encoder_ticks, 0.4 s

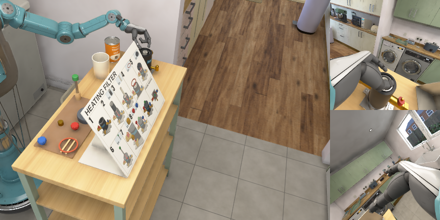R joints 48 70 19 118 -105 68 -82, 415 -378 526, 66 75 -6, 75 -65 14, 96, tips 15 -12 123, 21 106 124, 4 106 125. L joints 44 42 18 65 43 -59 43, 609 596 164, 70 -45 -55, -54 -84 0, 19, tips 16 -24 124, 16 -71 125, 7 -44 74. Torso joints 455. Base. Camera 1403 -599 1126, -33 63 -70, 84 53 8
2591,2842,2268,3387,858,2820,1119,96,15,-12,123,21,106,124,4,106,125,2549,2520,2256,2783,2536,1372,2537,19,16,-24,124,16,-71,125,7,-44,74,455,0,0,2048

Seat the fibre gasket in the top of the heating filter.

2591,2842,2268,3387,858,2820,1119,96,15,-12,123,21,106,124,4,106,125,2549,2520,2256,2783,2536,1372,2536,22,15,-20,125,15,-75,126,7,-44,74,455,0,0,2048
